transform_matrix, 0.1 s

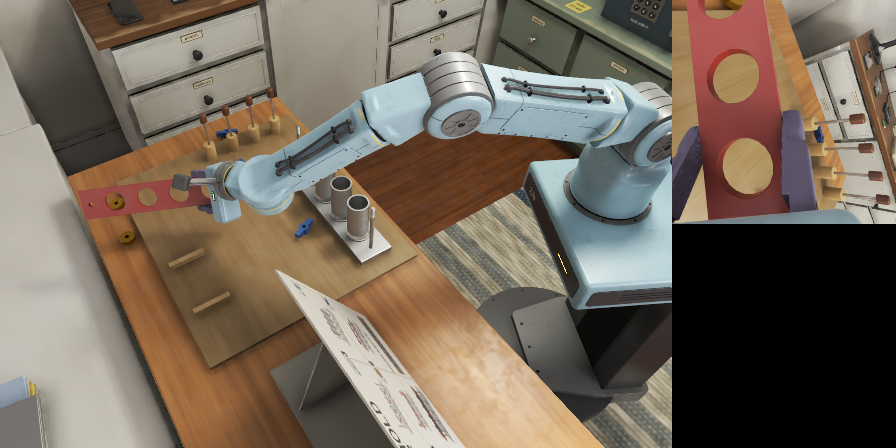R 858 -45 994, 72 -58 -39, 6 -51 86, 56. Camera 640 693 1703, -4 -64 -76, -100 7 -2
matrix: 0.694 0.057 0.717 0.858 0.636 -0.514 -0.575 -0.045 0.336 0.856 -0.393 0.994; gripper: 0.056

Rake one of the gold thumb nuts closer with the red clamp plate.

matrix: 0.631 0.155 0.760 0.863 0.742 -0.408 -0.532 -0.061 0.228 0.900 -0.372 1.002; gripper: 0.047
